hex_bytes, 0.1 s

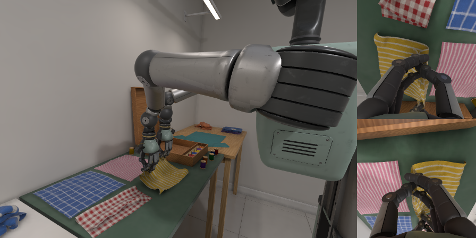R -63 355 919, 0 100 0, 89 0 -45, 0, tips 0 -8 145, 23 -14 138, 0 7 148, -23 -5 144. L -120 368 762, 1 100 0, -89 1 46, 0, tips 0 6 142, 23 16 138, 0 -9 149, -23 9 142. Base. Camera 437, 1 16 99, 100 -5 0

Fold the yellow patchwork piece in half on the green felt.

8027E6794800800800FFF8008008008008008008008008008008008007FB81F79B800800800FFC800800800800800800800800800800800800800800800
